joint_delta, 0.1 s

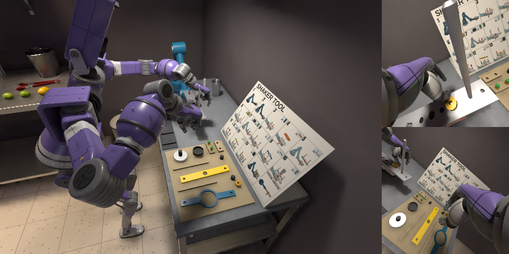R joints 112 78 -62 131 80 -81 43, 435 -253 307, 0 0 -100, 99 17 0, 11, tips 15 29 124, 15 65 125, 6 43 74, -10 40 66. L joints 95 36 -68 98 49 -72 62, 599 76 171, 0 -21 -98, -100 1 0, 15, tips 13 -29 122, 15 -75 126, 6 -43 74, -10 -40 66. Torso joints 433. Base. Camera 303 -792 796, 19 73 -65, 97 -25 -1

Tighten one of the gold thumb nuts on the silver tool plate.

R501500501501501499500501t500500500i500500500m500500500r500500500 L505498485526491489532506t506506502i500500500m500499500r500500500 B500500500
